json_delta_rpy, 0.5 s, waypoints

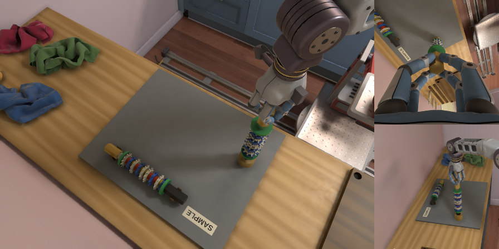R 724 -341 333, 0 0 -100, -90 44 0, 6, tips 19 -10 146, 18 12 146, -18 8 146, -18 -7 146. Base. Camera 1076 -303 853, -37 -30 -88, -57 82 -4

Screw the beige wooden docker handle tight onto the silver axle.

{"arm": {"position": {"x": 0.0, "y": 0.2, "z": 0.6}, "rotation": {"roll": 0.0, "pitch": 0.0, "yaw": 10.9}, "grip": 0.14, "thumb": {"thumb_x": -0.8, "thumb_y": -9.0, "thumb_z": 0.0}, "index": {"index_x": 0.0, "index_y": 8.4, "index_z": 0.1}, "middle": {"middle_x": 0.0, "middle_y": 9.3, "middle_z": 0.0}, "ring": {"ring_x": 0.0, "ring_y": -10.3, "ring_z": 0.0}}, "base": {"forward": 0.0, "left": -0.3, "turn_left": 0.0}}
